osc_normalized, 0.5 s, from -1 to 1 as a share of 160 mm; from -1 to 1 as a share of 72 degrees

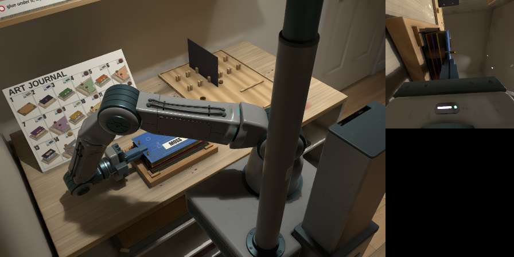R 419 220 80, 2 -100 -2, 0 -2 100, 1. Base. Camera -355 493 863, 64 -39 -66, -56 -83 -5

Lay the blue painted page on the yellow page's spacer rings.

[0.000, 0.000, -0.002, 0.000, 0.000, 0.000, 0.70, 0.000, 0.000, 0.000]
